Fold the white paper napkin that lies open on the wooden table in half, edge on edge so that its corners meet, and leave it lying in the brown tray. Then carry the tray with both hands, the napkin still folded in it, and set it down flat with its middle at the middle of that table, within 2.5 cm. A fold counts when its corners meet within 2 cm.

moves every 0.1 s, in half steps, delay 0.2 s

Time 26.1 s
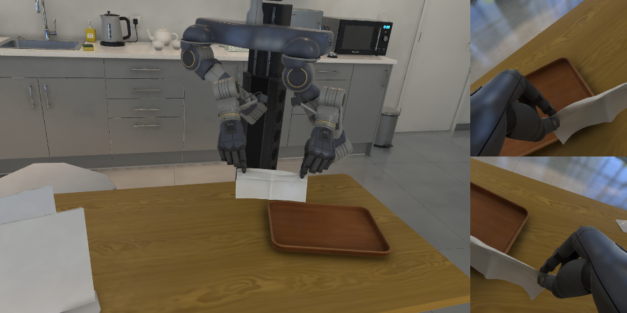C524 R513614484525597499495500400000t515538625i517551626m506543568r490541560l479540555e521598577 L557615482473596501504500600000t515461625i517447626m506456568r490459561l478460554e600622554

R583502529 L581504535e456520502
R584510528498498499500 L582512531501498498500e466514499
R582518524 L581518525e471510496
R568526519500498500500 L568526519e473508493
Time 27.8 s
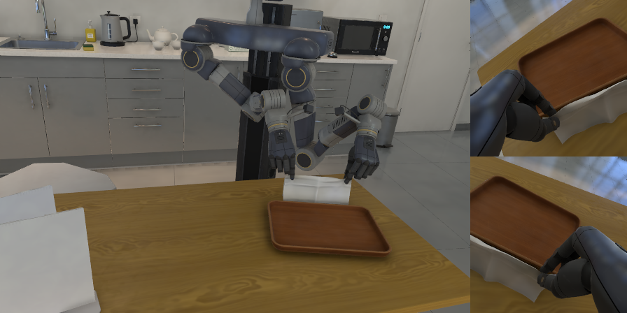C524 R551623494525597499498500400000t515538625i517551626m506543568r490541560l479540555e527600593 L594623493474597501502500600000t515461625i517447626m506456568r490459561l478460554e577632555

hold
hold
hold
hold
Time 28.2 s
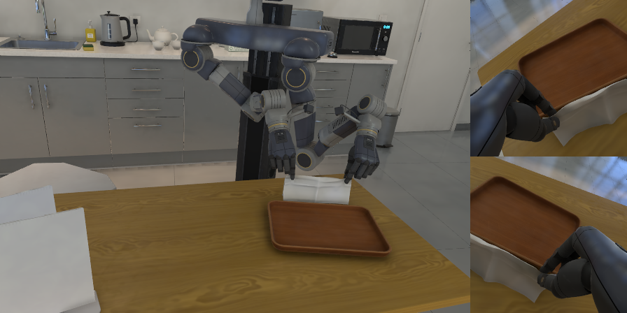C524 R551623494526597499498500400000t515538625i517551626m506543568r490541560l479540555e527600593 L594623493474597501502500600000t515461625i517447626m506456568r490459561l478460554e577632555

R498502486497500500500 L498502486497500500500
R497504468494500498500 L498504466494500501500e492502487
R496508452491500498500 L499510452492500501500
R497512443490500500500 L497514443489500502500
R498516439488500499500 L498516439487498500500
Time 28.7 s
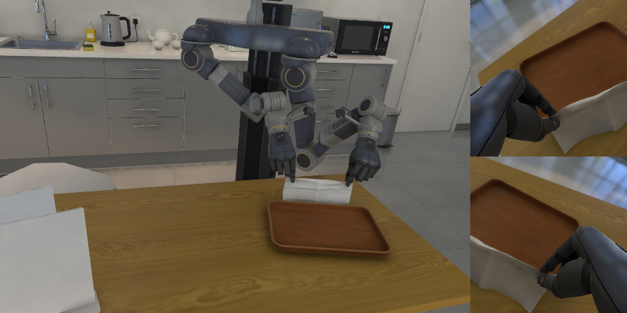C524 R550623489526596497498497400000t515538625i517551626m506543568r490541560l479540555e526600591 L594623488474596498502503600000t515461625i517447626m506456568r490459561l478460554e577632553

R498518439488500499500 L498518439487500498500
R499522442487500500500 L497520440488500499500
R499522442487500500500 L497522443487498500500
R498524446488500499500 L499524444488498499500
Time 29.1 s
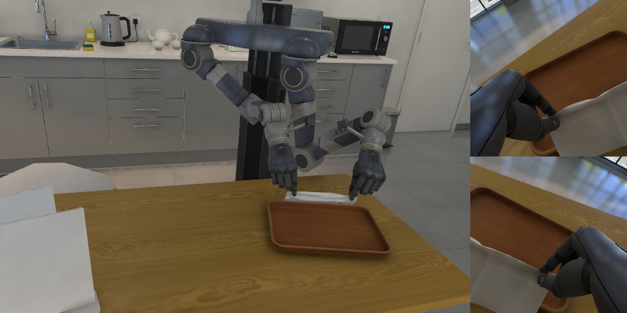C524 R550627477526596490499491400000t515538625i517551626m506543568r490541560l479540555e523599582 L593627476474596491502510599000t515461625i517447626m506456568r490459561l478460554e576632552

R498524449488502499500 L499526447488500499500
R499524452490500500500 L499524452490500500500
R499524454491500498500 L499524454490500500500
R498522456491500498500 L499522457491500498500
